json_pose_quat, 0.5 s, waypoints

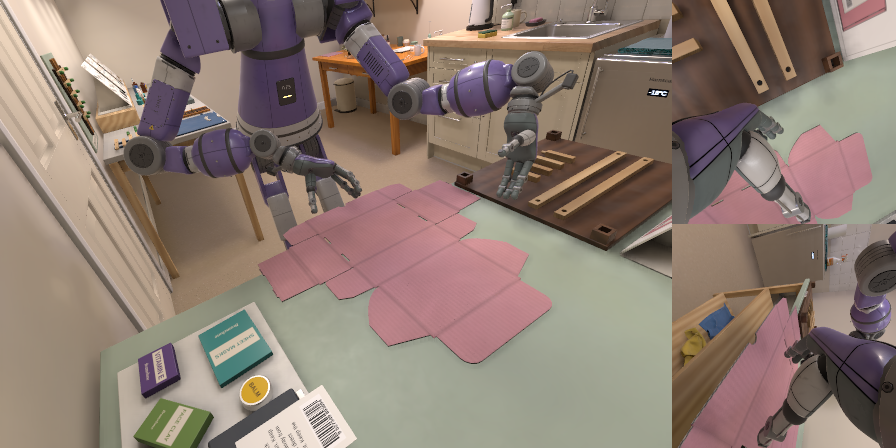R 325 -18 834, 73 2 -68, -2 100 0, 96, tips 15 -12 123, 21 106 124, 4 106 125, -13 107 122. L 578 273 904, 33 -88 -33, -3 -36 93, 96, tips 15 12 123, 21 -105 124, 4 -106 125, -13 -107 122. Base. Camera 1016 -284 1261, -78 29 -56, 43 89 -14
{"right": {"position": [0.325, -0.018, 0.834], "rotation": [0.399, -0.011, 0.917, 0.004], "gripper": 0.096, "thumb": [0.015, -0.012, 0.123], "index": [0.021, 0.106, 0.124], "middle": [0.004, 0.106, 0.125], "ring": [-0.013, 0.107, 0.122]}, "left": {"position": [0.578, 0.273, 0.904], "rotation": [0.558, 0.813, 0.080, 0.146], "gripper": 0.096, "thumb": [0.015, 0.012, 0.123], "index": [0.021, -0.105, 0.124], "middle": [0.004, -0.106, 0.125], "ring": [-0.013, -0.107, 0.122]}, "base": [0.000, 0.000, 0.000]}

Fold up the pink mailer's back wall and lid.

{"right": {"position": [0.324, -0.017, 0.799], "rotation": [0.398, -0.015, 0.917, 0.007]}, "left": {"position": [0.599, 0.272, 0.891], "rotation": [0.599, 0.760, 0.197, 0.160], "index": [0.021, -0.106, 0.124]}}
